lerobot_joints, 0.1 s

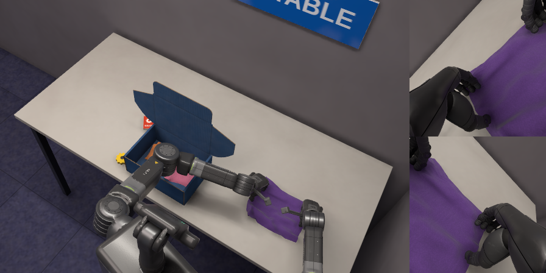R joints 66 26 -69 66 57 -50 13, 645 -128 815, 2 1 -100, 90 44 2, 54, tips 15 12 124, 21 81 125, 4 81 125, -13 80 122, -27 82 110. L joints 73 22 -88 82 36 -68 75, 589 65 815, 2 0 -100, -100 -7 -2, 55, tips 15 -11 124, 21 -81 125, 4 -82 125, -13 -81 122, -28 -82 109. Torso joints 283. Base. Camera -168 -320 2297, 43 40 -81, 72 -69 4
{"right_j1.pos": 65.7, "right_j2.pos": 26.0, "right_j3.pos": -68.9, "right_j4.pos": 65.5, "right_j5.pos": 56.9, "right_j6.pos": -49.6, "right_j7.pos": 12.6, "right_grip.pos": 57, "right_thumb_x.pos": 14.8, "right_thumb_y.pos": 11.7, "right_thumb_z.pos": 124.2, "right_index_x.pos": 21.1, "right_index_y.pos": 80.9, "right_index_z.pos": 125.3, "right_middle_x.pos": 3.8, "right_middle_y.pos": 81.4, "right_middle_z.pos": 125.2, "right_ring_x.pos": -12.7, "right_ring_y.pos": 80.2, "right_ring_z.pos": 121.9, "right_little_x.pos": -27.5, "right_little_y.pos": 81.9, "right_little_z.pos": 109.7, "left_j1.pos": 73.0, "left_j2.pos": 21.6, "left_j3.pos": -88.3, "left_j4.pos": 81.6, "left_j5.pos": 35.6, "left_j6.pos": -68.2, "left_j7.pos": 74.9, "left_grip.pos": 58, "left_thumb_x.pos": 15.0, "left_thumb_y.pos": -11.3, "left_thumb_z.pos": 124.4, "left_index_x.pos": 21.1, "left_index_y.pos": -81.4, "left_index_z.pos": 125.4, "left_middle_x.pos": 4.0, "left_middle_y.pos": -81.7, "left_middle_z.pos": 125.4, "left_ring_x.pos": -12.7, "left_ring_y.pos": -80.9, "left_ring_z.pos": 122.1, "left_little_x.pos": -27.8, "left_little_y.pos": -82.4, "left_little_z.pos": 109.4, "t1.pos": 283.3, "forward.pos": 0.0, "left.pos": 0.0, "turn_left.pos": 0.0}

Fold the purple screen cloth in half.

{"right_j1.pos": 65.6, "right_j2.pos": 26.0, "right_j3.pos": -68.9, "right_j4.pos": 65.4, "right_j5.pos": 56.8, "right_j6.pos": -49.3, "right_j7.pos": 12.6, "right_grip.pos": 22, "right_thumb_x.pos": 16.8, "right_thumb_y.pos": 37.5, "right_thumb_z.pos": 119.7, "right_index_x.pos": 21.1, "right_index_y.pos": 68.0, "right_index_z.pos": 123.8, "right_middle_x.pos": 3.8, "right_middle_y.pos": 74.1, "right_middle_z.pos": 123.7, "right_ring_x.pos": -12.7, "right_ring_y.pos": 75.4, "right_ring_z.pos": 121.9, "right_little_x.pos": -27.5, "right_little_y.pos": 77.6, "right_little_z.pos": 109.2, "left_j1.pos": 72.9, "left_j2.pos": 21.6, "left_j3.pos": -88.4, "left_j4.pos": 81.6, "left_j5.pos": 35.3, "left_j6.pos": -68.0, "left_j7.pos": 75.0, "left_grip.pos": 23, "left_thumb_x.pos": 16.5, "left_thumb_y.pos": -38.0, "left_thumb_z.pos": 119.9, "left_index_x.pos": 20.6, "left_index_y.pos": -67.5, "left_index_z.pos": 123.9, "left_middle_x.pos": 4.0, "left_middle_y.pos": -74.6, "left_middle_z.pos": 123.8, "left_ring_x.pos": -12.7, "left_ring_y.pos": -77.0, "left_ring_z.pos": 122.1, "left_little_x.pos": -27.9, "left_little_y.pos": -78.2, "left_little_z.pos": 109.3, "t1.pos": 283.0, "forward.pos": 0.1, "left.pos": 0.0, "turn_left.pos": 0.0}
